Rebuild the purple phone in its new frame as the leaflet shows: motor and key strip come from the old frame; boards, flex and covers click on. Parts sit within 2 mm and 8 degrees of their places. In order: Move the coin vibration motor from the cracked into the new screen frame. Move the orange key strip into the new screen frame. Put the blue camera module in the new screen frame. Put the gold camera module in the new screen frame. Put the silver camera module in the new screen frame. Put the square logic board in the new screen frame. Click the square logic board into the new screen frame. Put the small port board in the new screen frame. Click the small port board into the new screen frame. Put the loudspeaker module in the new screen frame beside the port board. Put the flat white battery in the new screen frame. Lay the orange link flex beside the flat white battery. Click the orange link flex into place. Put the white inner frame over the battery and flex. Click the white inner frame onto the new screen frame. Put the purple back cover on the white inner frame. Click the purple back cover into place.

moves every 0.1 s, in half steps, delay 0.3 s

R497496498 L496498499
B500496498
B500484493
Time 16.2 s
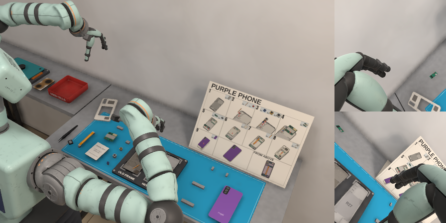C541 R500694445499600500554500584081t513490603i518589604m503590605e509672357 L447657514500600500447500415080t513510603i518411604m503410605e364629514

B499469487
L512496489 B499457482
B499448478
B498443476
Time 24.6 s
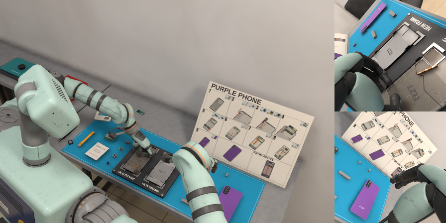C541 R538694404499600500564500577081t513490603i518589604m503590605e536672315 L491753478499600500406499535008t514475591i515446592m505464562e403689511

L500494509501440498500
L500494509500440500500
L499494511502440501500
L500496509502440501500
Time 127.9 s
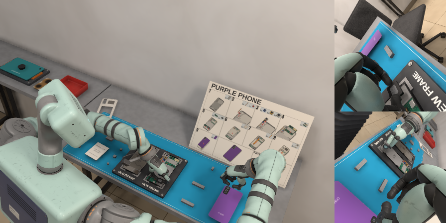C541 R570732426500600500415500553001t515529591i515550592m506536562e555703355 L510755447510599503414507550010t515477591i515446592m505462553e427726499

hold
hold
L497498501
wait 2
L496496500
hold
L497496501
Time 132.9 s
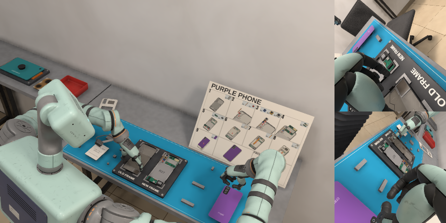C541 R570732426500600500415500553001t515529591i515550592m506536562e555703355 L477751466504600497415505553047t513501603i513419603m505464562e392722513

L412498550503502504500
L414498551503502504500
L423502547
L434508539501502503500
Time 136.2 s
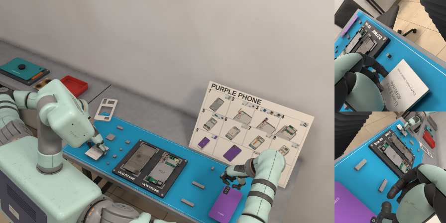C541 R569732426500600500415500553001t515529591i515550592m506536562e555703355 L443759486500600500417500556041t513497598i513425597m505464562e353710507

hold
Lt501489499i501509498m500500497
hold
Lt500490499m500500497
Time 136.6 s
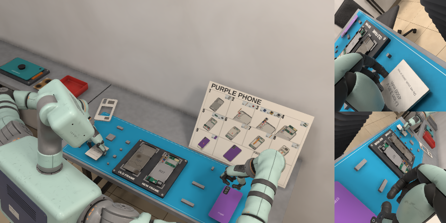C541 R569732426500600500415500553001t515529591i515550592m506536562e555703355 L443759486500600500417500556039t513497600i513426599m505464560e353710507

hold
hold
L498484499m500500498
L501470498
L511462492500498500500
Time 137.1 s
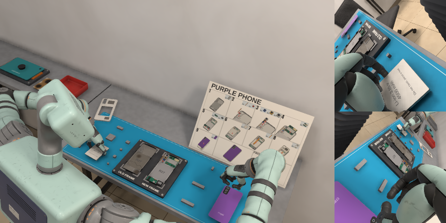C541 R569732426500600500415500553001t515529591i515550592m506536562e555703355 L443759486500600500417500556039t513497600i513426598m505464556e353710507

L527460487503498499500m500499498
L549468481505498498500
L567480472505498498500
L581490467506498497500
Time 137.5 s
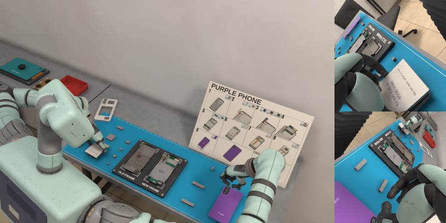C541 R569732426500600500415500553001t515529591i515550592m506536562e555703355 L445753485500600500416500555039t513497599i513426598m505463554e356707509

L590496464507498495500e607542516
L591496462507498495500e611538509
L591496462507498495500e613528501
L591496462507498495500e610520493
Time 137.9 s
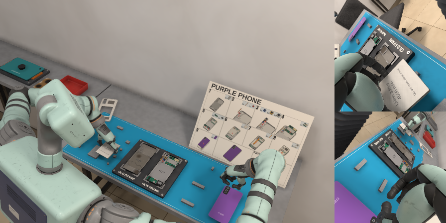C541 R569732426500600500415500553001t515529591i515550592m506536562e555703355 L461750480501600505416499554040t513497599i513426598m505463553e376714514

L592496463507496495500e608514485
L591498462507496495500e604512479
L588498463507498495500e598508473
L581498468507498495500e587504469
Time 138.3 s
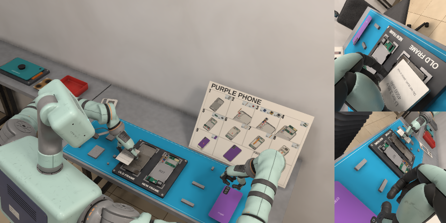C541 R570732426500600500415500553001t515529591i515550592m506536562e555703355 L482750472504599510415498552040t513497599i513426598m505463553e400718513

L572498471506498497500e575504470
L561500476505498496500
L548504483
L529508488502500496500
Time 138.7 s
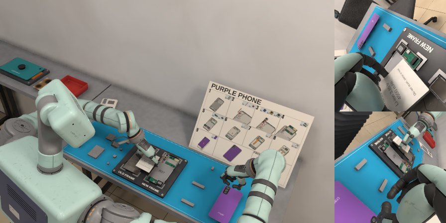C541 R570732426500600500415500553001t515529591i515550592m506536562e555703355 L501750464505599516414496551040t513497599i513426598m505463553e420719507

L514512494
L504508497
hold
hold
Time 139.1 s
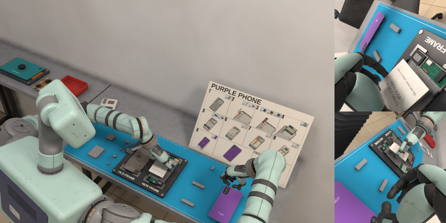C541 R570732426500600500415500553001t515529591i515550592m506536562e555703355 L511752461506598518414497550040t513497599i513426598m505463553e427720503

hold
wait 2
L495496502
hold
hold
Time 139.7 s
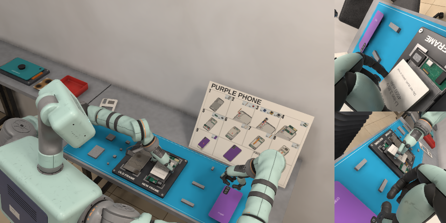C541 R570732426500600500415500553001t515529591i515550592m506536562e555703355 L511753461507598518413497550040t513497599i513426598m505463553e427721503

hold
L498500499502498501500
L498506499
L498506499501500503500
L496506500
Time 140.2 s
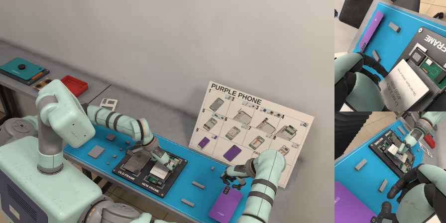C541 R570732426500600500415500553001t515529591i515550592m506536562e555703355 L511753461506598518413497550040t513497599i513426598m505463553e427721503

L496504500
L498504499
L498502499
L496500498
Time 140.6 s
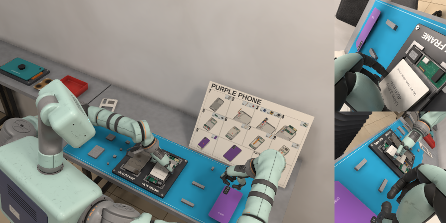C541 R570732426500600500415500553001t515529591i515550592m506536562e555703355 L511755461505598519413495549040t513497599i513426598m505463553e427721503

hold
L497496496
L497498496497500496500
L495500497495500497500
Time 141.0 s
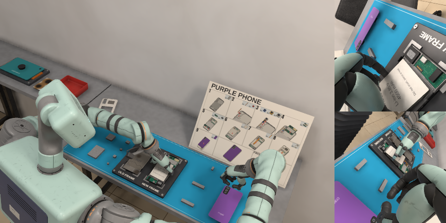C541 R570732426500600500415500553001t515529591i515550592m506536562e555703355 L511756461505598519413495549040t513497599i513426598m505463553e427722502

L496498500494500499500
L497498501496500500500
hold
L498498499498500499500
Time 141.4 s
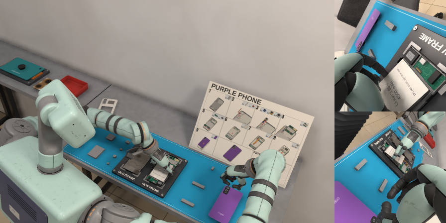C541 R570732426500600500415500553001t515529591i515550592m506536562e555703355 L511756460506599516413498550040t512497599i513426598m505463553e426723502

hold
hold
Lt501492500i500507500
L497496501t500497500i500502500
